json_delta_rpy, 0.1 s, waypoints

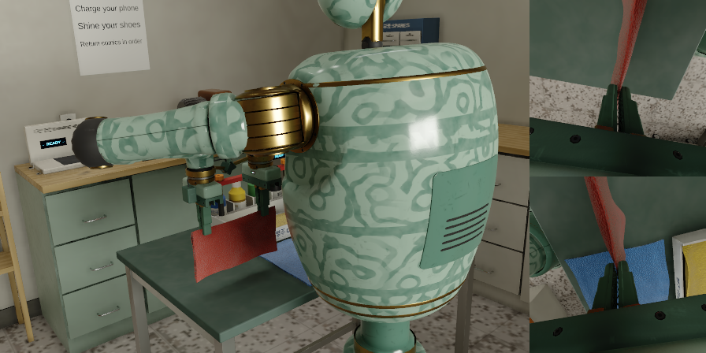R 402 9 169, -1 0 -100, 100 -1 -1, 4. L 399 183 167, 1 1 -100, -100 1 -1, 4. Base. Camera -603 714 610, 78 -56 -27, -59 -81 -5

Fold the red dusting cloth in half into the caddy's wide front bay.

{"right": {"position": {"x": 30.8, "y": -34.4, "z": 12.5}, "rotation": {"roll": -0.1, "pitch": -0.5, "yaw": 0.6}, "grip": 0.00}, "left": {"position": {"x": 31.5, "y": -34.7, "z": 12.8}, "rotation": {"roll": -0.1, "pitch": -0.4, "yaw": 0.6}, "grip": 0.01}, "base": {"forward": -0.1, "left": 0.4, "turn_left": 0.0}}
